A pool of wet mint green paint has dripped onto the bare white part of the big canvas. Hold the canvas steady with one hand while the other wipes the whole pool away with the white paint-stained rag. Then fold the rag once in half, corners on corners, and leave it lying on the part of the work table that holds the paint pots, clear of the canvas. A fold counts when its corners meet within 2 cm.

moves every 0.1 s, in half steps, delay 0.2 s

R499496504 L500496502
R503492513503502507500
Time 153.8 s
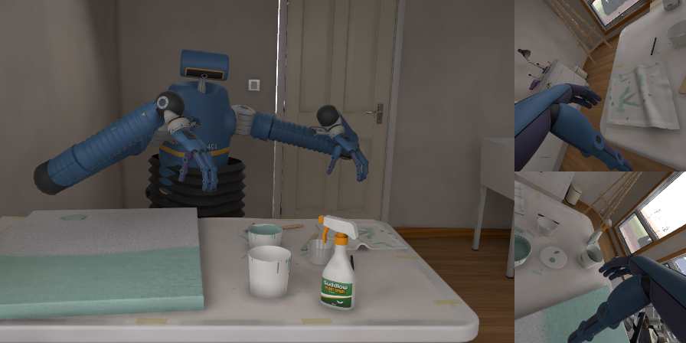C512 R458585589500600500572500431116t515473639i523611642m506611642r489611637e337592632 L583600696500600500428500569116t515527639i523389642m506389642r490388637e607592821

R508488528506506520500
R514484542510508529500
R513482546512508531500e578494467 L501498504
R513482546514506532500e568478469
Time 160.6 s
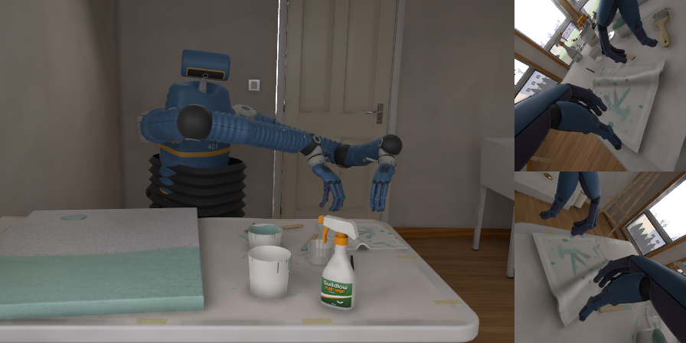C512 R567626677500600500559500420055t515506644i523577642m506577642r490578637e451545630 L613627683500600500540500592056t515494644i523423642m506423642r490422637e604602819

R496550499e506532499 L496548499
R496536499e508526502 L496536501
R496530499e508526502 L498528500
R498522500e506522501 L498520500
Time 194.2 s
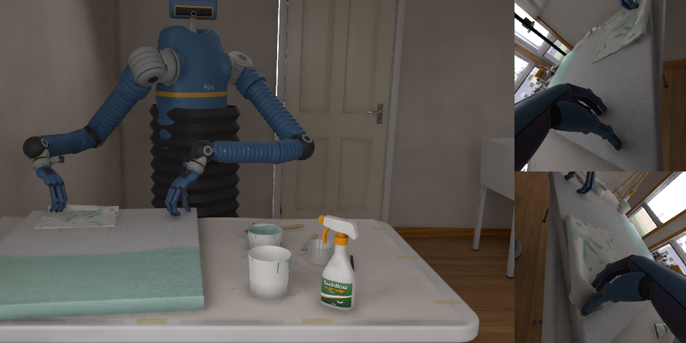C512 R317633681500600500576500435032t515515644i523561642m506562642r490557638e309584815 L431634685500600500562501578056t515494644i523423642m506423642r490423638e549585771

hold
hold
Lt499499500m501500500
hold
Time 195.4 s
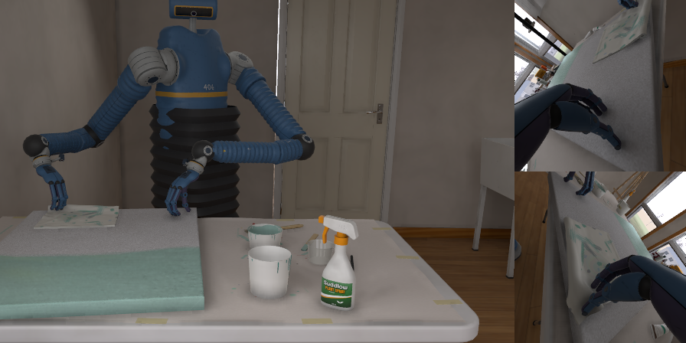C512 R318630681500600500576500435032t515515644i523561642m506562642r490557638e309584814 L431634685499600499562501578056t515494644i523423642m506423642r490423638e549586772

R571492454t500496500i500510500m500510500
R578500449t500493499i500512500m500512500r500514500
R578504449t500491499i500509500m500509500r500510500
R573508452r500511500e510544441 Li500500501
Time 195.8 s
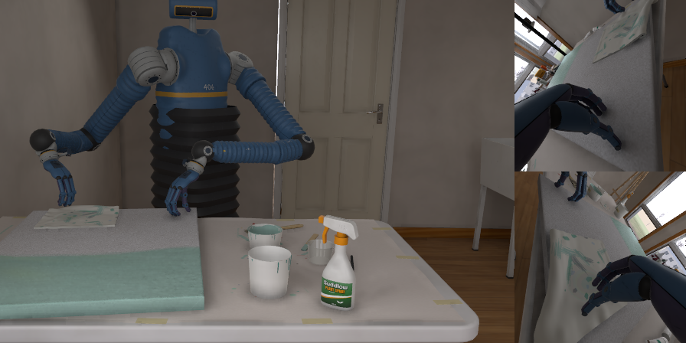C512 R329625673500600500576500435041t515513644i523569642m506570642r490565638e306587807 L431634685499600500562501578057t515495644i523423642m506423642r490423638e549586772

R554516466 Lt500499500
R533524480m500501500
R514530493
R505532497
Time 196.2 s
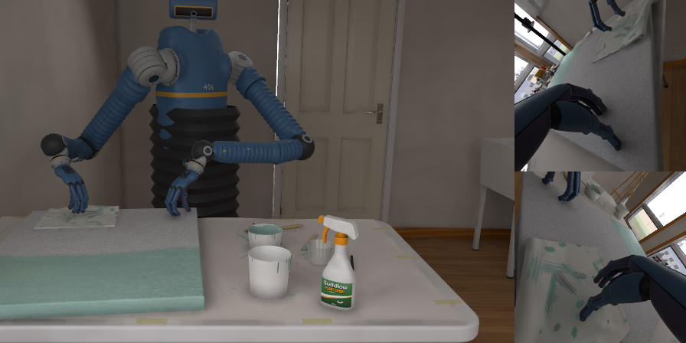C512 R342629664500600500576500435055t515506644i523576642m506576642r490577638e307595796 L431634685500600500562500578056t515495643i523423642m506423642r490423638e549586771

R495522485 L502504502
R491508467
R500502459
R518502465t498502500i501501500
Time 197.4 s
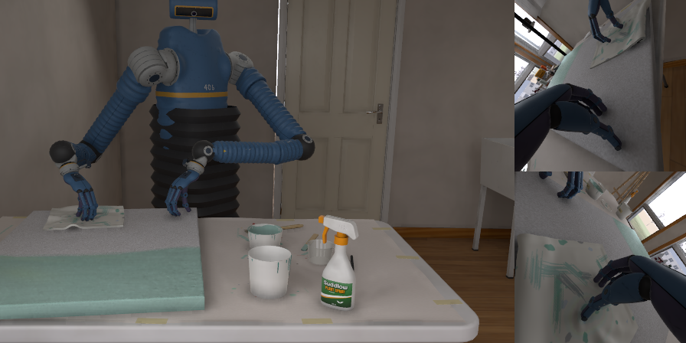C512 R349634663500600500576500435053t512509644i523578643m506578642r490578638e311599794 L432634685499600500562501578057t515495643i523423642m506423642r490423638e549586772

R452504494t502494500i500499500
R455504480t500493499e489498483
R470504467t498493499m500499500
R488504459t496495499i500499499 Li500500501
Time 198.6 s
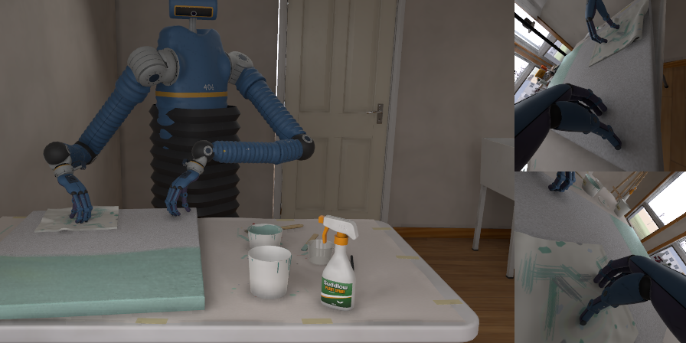C512 R348634657500600500576500435059t511502643i523576642m506576642r490578638e308599787 L431634685499600500562501578056t515494644i523423643m506423642r490423638e549586772

R481502541t504504500 Li500499500
R465502529t504501500 Lt500501500
R459502510t504498500m500499500
R463504492t503494499i500499500
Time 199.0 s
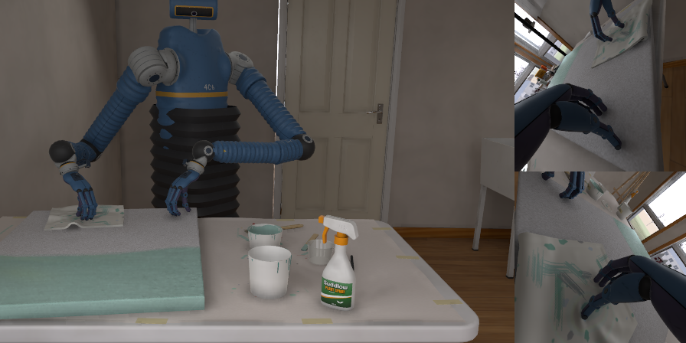C512 R347634664500600500576500435052t513511644i523578642m506578642r490578638e311597795 L432634685499600500562501578056t515494644i523423642m506423642r490423638e549586772

R482504478t501493499
R504504472t498493499i500499500
R512504480t495494499i500499500 L504504501i499500500
Lt499500500
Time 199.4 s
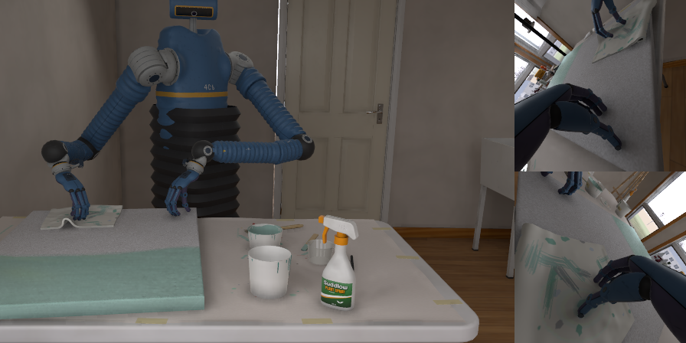C512 R342634663500600500576500435053t520509644i523577642m506577642r490578638e308595795 L431634685499600500562501578057t515495644i523423642m506423642r490423638e549586771

Rt495501500
R500502500t495502500
Rt495503500i500502500
hold
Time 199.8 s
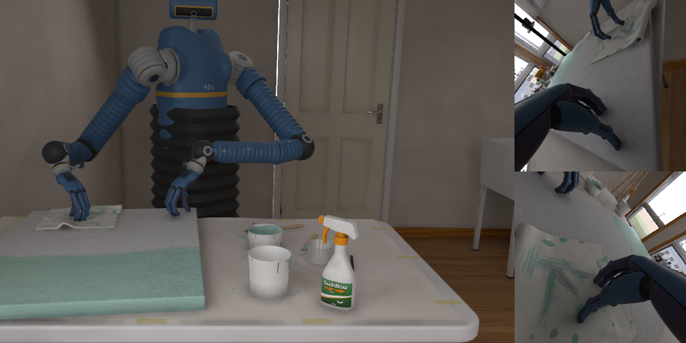C512 R344634660500600500576500435059t517502643i523575642m506577642r490578638e307596792 L431634685499600500563501578056t514494644i522423642m506423642r490423638e549586771

Rt497504500i500503500m501500501 Li500501500
hold
R501502496 Lt500501500
R511502478t498504500e507516475 Li501501500
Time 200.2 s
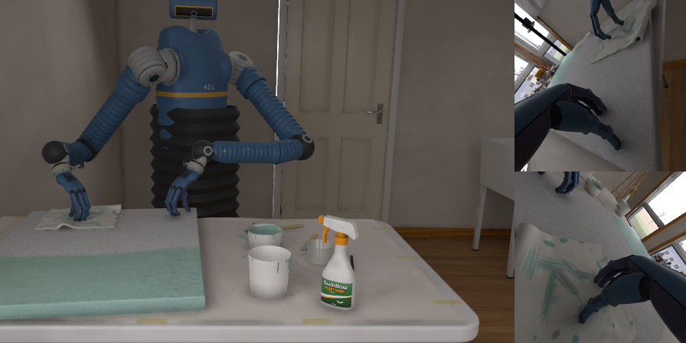C512 R344634660500600500576500435058t514504643i523577642m506577642r490578638e307596792 L431634685499600500562501578056t514494644i522422642m506423642r490423638e549586771

R524502454
R531502441m499501501 Lt501501499i501502500
R531502439t500503501i500501501
R531502441m499502501 Li500501501
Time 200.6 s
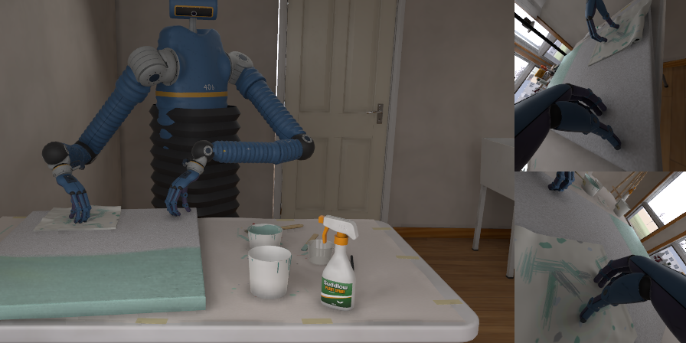C512 R346634654500600500576500435056t513505643i523577642m507576642r490578638e308599787 L432634685500600500562501578056t514494644i523423642m506423642r490423638e549586771

R534502444t501503501m500502500
R538502447t501505501e513526437
R541502451m500502500e518526443 Lt500502499
R548502457t501506501m500502500 Lt500503499
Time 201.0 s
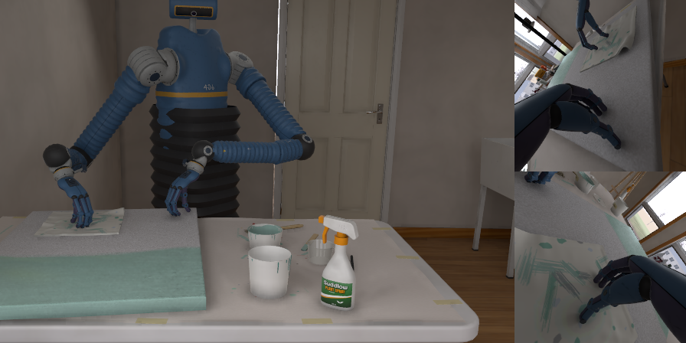C512 R353634642500600500576500435058t513504643i523576642m506576642r490578638e307603773 L432634685499600500562501578055t515493644i523423642m506423642r490423638e549586771

R553502462498498500500t502506501
R558502467t502506501
R561502474500498498500 Li500501500
R566502479500498498500 Lt501503499
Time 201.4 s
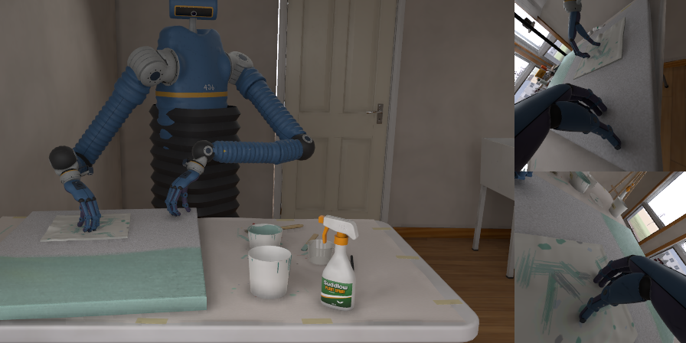C512 R362634633500600500576500435057t514505643i523576642m506577642r490578638e310607761 L432634685499600499562501578055t515494644i523423642m506423642r490423638e549586772

R569502482498496500500e531522461
R571502482t502505501
R571502484500498498500
R571502484500498498500i501502500
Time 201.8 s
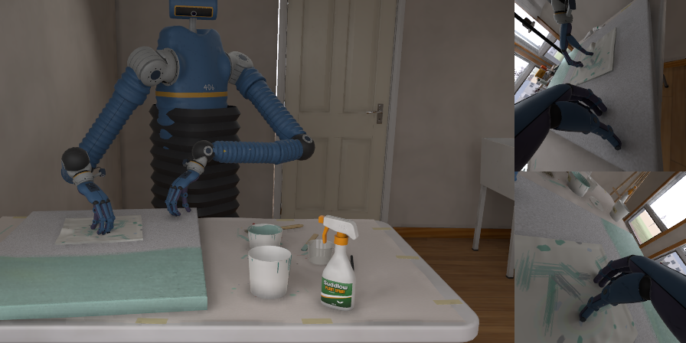C512 R374634628500600500577500437056t514506643i523576642m506578642r490578638e314610751 L432634685499600499562501578056t515494644i523424642m506423642r490423638e549586772

R571502484498496498500
R571502484t502505501
R571502484500498500500i500502500m500500501e539520461 Li500499500
R571502484500496500500e541520460
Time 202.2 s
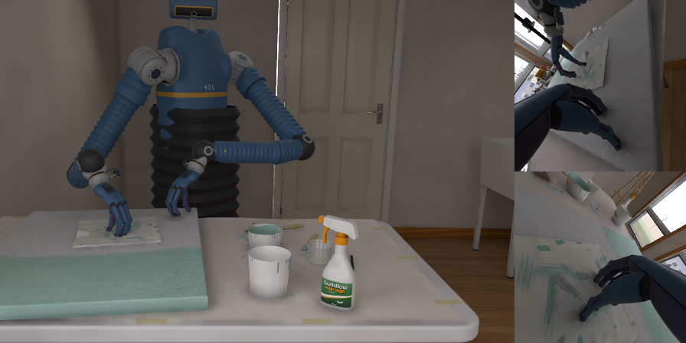C512 R390634624500600500579500439057t515506644i523577642m506578642r490578638e320614743 L432634685499600500562501578056t515495643i523424642m506423642r490423638e549586772

R566502485
R545502491
R519502498498500498500m500501500 Li501498501
Ri500501500
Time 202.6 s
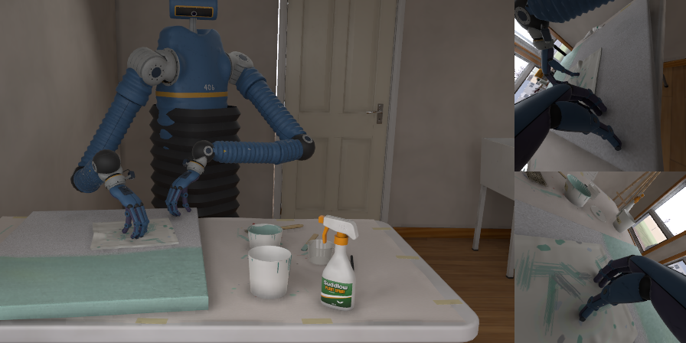C512 R402634621499600500580501440056t515506644i523577642m506577642r490578638e327617734 L432634685500600500562501578056t515495643i523424642m506423642r490423638e549586772

Rt502504501
Lt501501500i501497501
R500488502 L500486502
R495460503500502498500i500500501m501500500 L500456502
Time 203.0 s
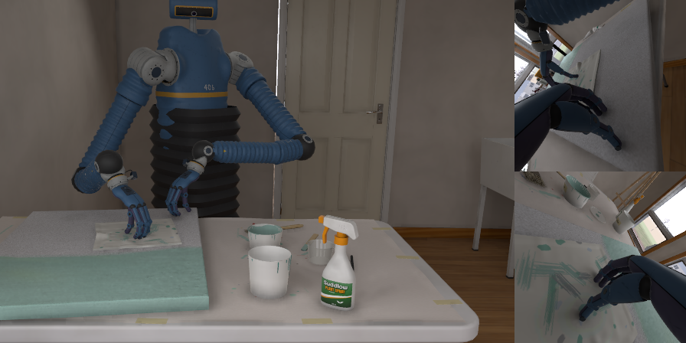C512 R405634620499600500580500440056t515506644i523578642m506577642r490578638e328617733 L432634685500600500562501578056t515495643i523424642m506423642r490423638e549586772

R487444503500510498500t501501500 L499438496t500501500i500499500m500499500r500499500
R474448505500518500500t499497499i500499500m500500499 L498442489t499500500i499501499
R462464504500526500500t498495499m499501500r500501500 L499460485i499500499r500499500
R456474505500532500500i500500499 L498472481e496478472
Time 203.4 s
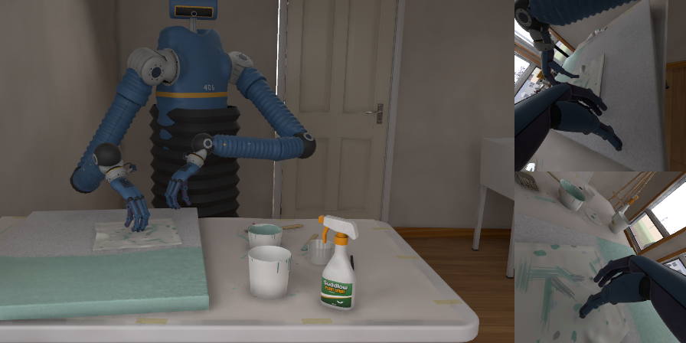C512 R403628620500600500578500438053t517510644i523578643m507577642r490578638e327617731 L432627684500600500562500578059t516496643i524422643m506423642r490422638e550583769

R452480504500536500500t499497500i500501500r500501500 L499478477i500499500m500499500r500499500e493480474
R451482502498536500500m500501500r500501500 L497480477
R451484502500536502500t500498500i500502500r500501500e522514529 L499480477t500501500i500499500m500498500r500498500
R450482504500536502500i500501500r500501500e522514523 L499480477m500499500r500499500
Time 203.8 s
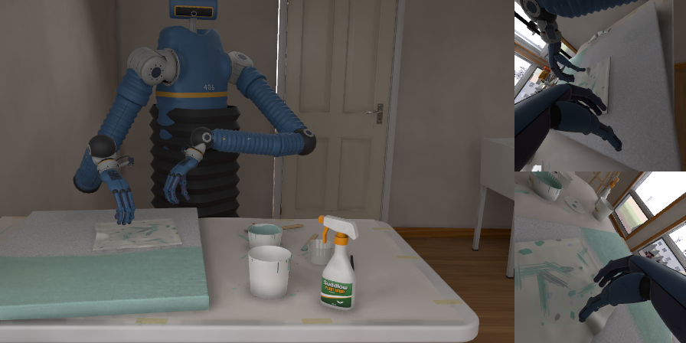C512 R393622620501600500560500420058t515505644i523578642m506578642r490579638e329618736 L431621680500600500562500578059t515496643i523422642m506422642r490421638e550579765

R452482504500536500500i500501500m500501500r500501500 L499480477i500499500m500499500r500499500
R452482504500536500500r500501500 L496480479t500501500
R463484502500528502500 L497482485
R481490502 L499490494
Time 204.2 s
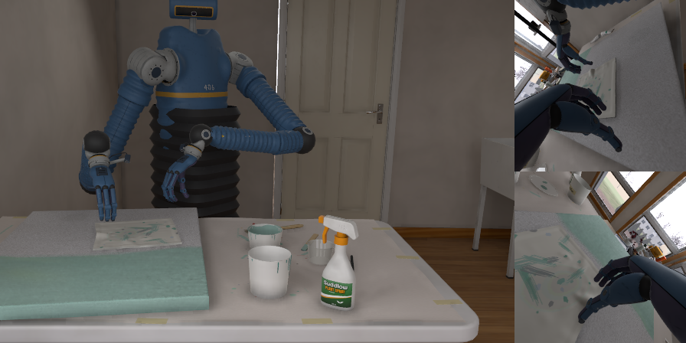C512 R383619620501600500537500407061t515503644i523579642m506579642r490580638e333621742 L431617674500600500562500578061t515497643i523421642m506421642r490420638e548576761

hold
hold
R500496502500500500500 L500496502
hold
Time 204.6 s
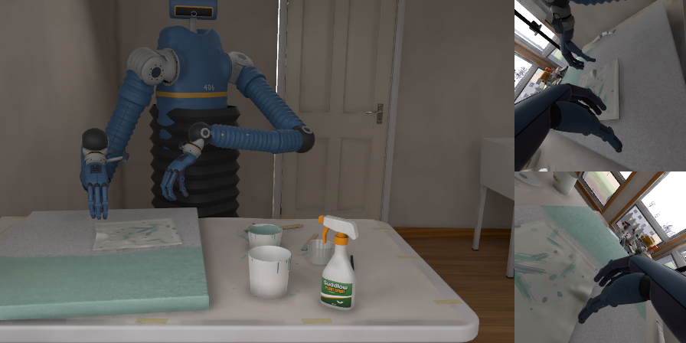C512 R379618620500600500529500404061t515503644i523579642m506580642r490580638e334622744 L431616673500600500562500578062t515497643i523421642m506420642r490420637e547575759

hold
L501496504
R499496504
hold
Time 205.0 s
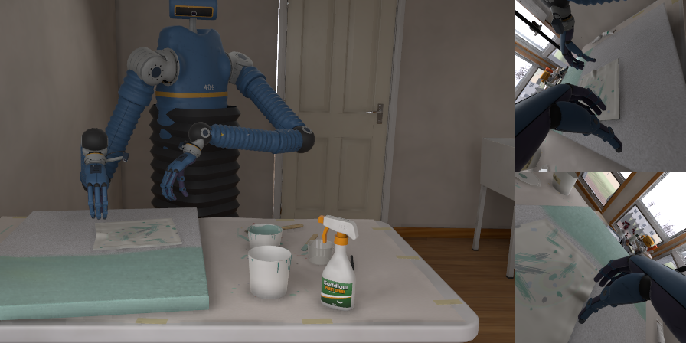C512 R379618620500600500529500404061t515503644i523579642m506580642r490580638e334622744 L430616672500600500562500578062t515497643i523421642m506420642r490420637e547575759

hold
hold
L498498481500486500500
L496498460500470500500
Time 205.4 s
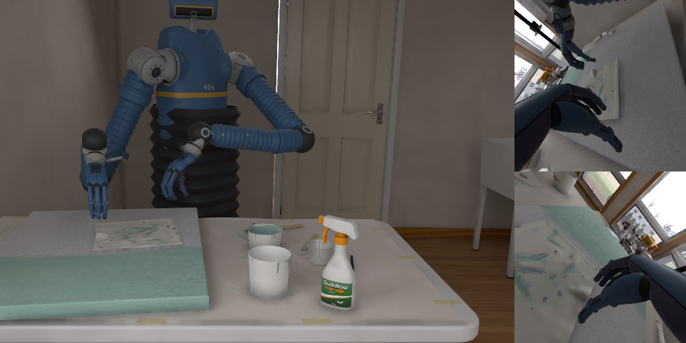C512 R379618621500600500529500404061t515503644i523579642m506580642r490580638e334622744 L431616673500600500562500578062t515497643i523421642m506420642r490420637e548575759

L494498452500462500500
L496498452500462500500
L494498452498462500500
L496498452498462500500
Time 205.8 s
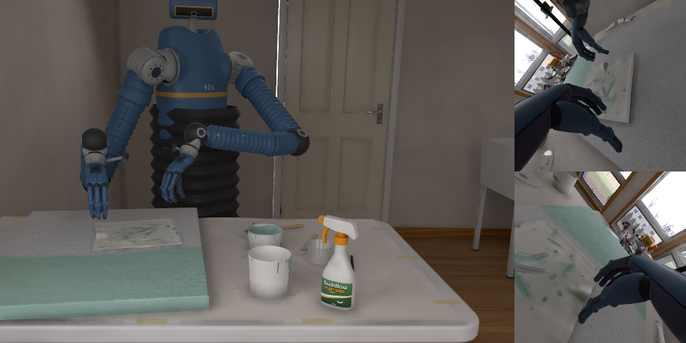C512 R379618621500600500529500404061t515503644i523579642m506580642r490580638e334622744 L430616666500600501548500588062t515497643i523421642m506420642r490420637e542578757

L496498452498462498500
L496498452498462498500e447506470
L494498452498462500500e445504470
L494498450498462500500e443504470
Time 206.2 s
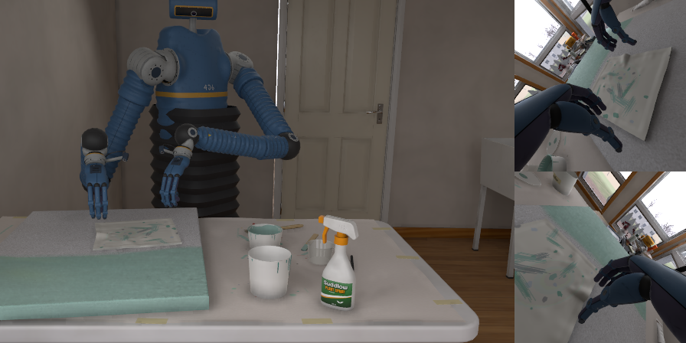C512 R379618621500600500529500404061t515503644i523579642m506580642r490580638e334622744 L429616654500600501519499598062t515497643i523421642m506420642r490420637e532582753

L496498450498462500500e441500469
L496498452500462500500e451482461
L494496452500462498500e457464452
L495498456498466498500e454470456
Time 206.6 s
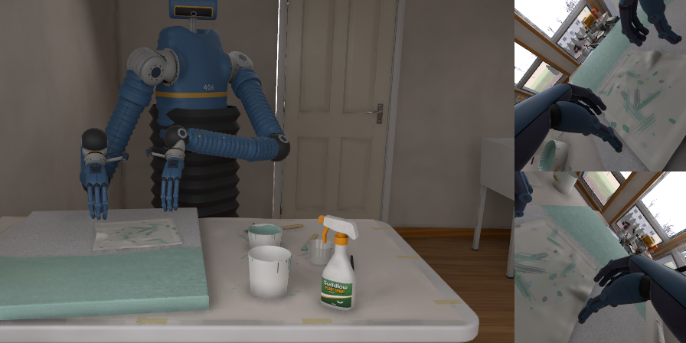C512 R379618621500600500529500404061t515503644i523579642m506580642r490580638e334622744 L428617643499600500491500600062t515497643i523421642m506420642r490420637e521583747

L498496473498478500500
L500496492
hold
hold
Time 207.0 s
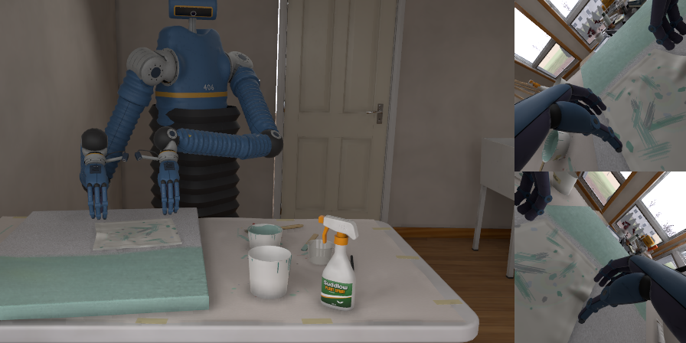C512 R379618620500600500529500404061t515503644i523579642m506580642r490580638e334622744 L427617635499600500471499596062t515497643i523421642m506420642r490420637e514578740

hold
R504530503 L500532502
R506560501 L502564502
R507566504 L501570504e487522512
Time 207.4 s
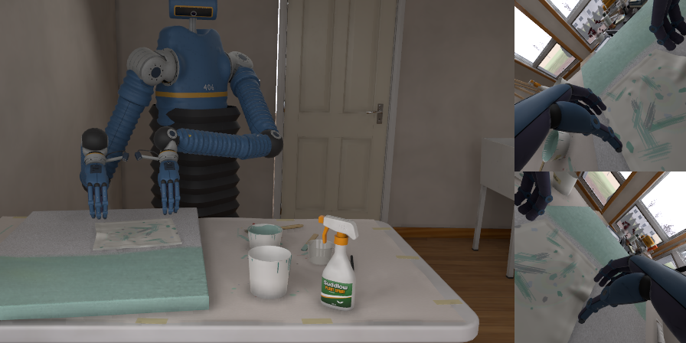C512 R379618621500600500529500404061t515503644i523579642m506580642r490580638e334622744 L427617635499600500471500596062t515497643i523421642m506420642r490420637e514578740

R505548503 L501552504
R502538502 L501538504
R500528502 L502528502
R500514502 L500514502
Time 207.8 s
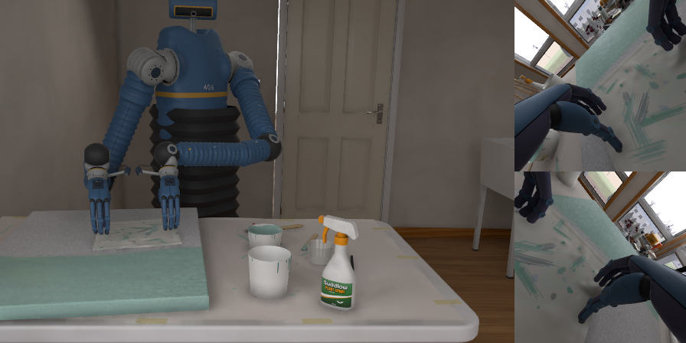C512 R380631621500600500529500404061t515503644i523579642m506580642r490580638e337623750 L427631635500600500471500596062t515497643i523421642m506420642r490420637e512582743

hold
hold
Rt500503500i500496500m500496500r500496500 Lt500497500i500503500m500503500r500504500
Rt500504500i500495500m500495500r500495500 Lt500495500i500504500m500505500r500505500
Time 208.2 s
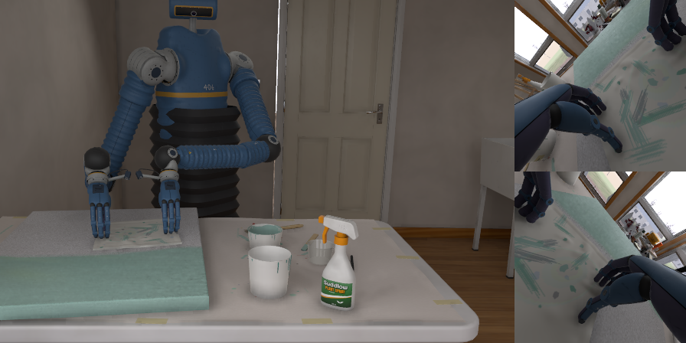C512 R380633621500600500529500404061t515503643i523579642m506580642r490580638e337623751 L427633635499600500471500596062t514498643i523421642m506421642r490420637e511583744

Rt500505501i500495500m500495500r500495500 Li500504501r500505500
Rt500505501i500495500m500495500r500495500 Lt501495501i500504501m500505501r500505500
Rt500505501i500495500m500495500r500495500 Lt501495500i500505500m500504500r500505500
Ri500495500m500495500r500495500 L502506502t501495501i500506500m500505500r500505500
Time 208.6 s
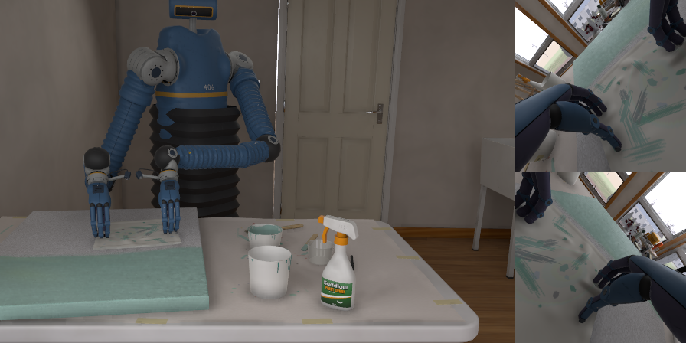C512 R380634621500600500529500404056t515504643i523575642m506575642r490575638e337623751 L427633635499600500471499596056t514495643i523424642m506425642r490425638e511583744

Ri500495500m500495500r500495500 Li500506500m500505500r500505500
Ri500495500m500495500r500495500 Lt501500500i500505500m500505500r500505500
Ri500495500m500495500r500495500 Li500505500m500505500r500505500
Ri500495500m500495500r500495500 Li500505500m500505500r500505500
